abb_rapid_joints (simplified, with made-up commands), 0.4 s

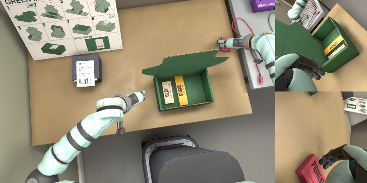R joints 44 32 -18 55 87 -69 -67, 628 -273 840, 40 -15 -91, 23 97 -5, 56, tips 13 6 104, 17 74 105, 3 75 105. L joints 37 69 -32 128 97 -76 6, 407 201 994, 17 12 -98, -34 94 6, 46, tips 12 -10 104, 18 -68 105, 4 -69 105. Torso joints 292. Base. Camera 273 203 1810, 20 -3 -98, -15 -99 0
T_ROB_R: MoveAbsJ [44.3,32.1,-17.7,55.3,87.1,-69.3,-67.5], v10, fine, tool0;
T_ROB_R: g_MoveTo 56.3;
T_ROB_R: Set_thumb [12.7,6.0,104.5];
T_ROB_R: Set_index [17.3,74.4,105.5];
T_ROB_R: Set_middle [3.5,75.3,105.0];
T_ROB_L: MoveAbsJ [37.2,69.1,-31.6,127.7,96.6,-76.2,5.9], v10, fine, tool0;
T_ROB_L: g_MoveTo 45.8;
T_ROB_L: Set_thumb [12.4,-9.9,104.4];
T_ROB_L: Set_index [17.5,-67.8,105.1];
T_ROB_L: Set_middle [3.8,-68.7,105.4];
Set_torso [291.9];
Set_base [0.0,0.0,0.0];

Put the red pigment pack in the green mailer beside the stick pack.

T_ROB_R: MoveAbsJ [44.6,31.7,-17.6,54.2,87.0,-69.0,-68.4], v20, fine, tool0;
T_ROB_R: g_MoveTo 58.1;
T_ROB_R: Set_thumb [12.7,4.6,104.4];
T_ROB_R: Set_index [17.3,74.8,105.4];
T_ROB_R: Set_middle [3.5,75.4,105.0];
T_ROB_L: g_MoveTo 45.6;
T_ROB_L: Set_thumb [12.5,-10.5,104.4];
T_ROB_L: Set_index [17.5,-67.2,105.1];
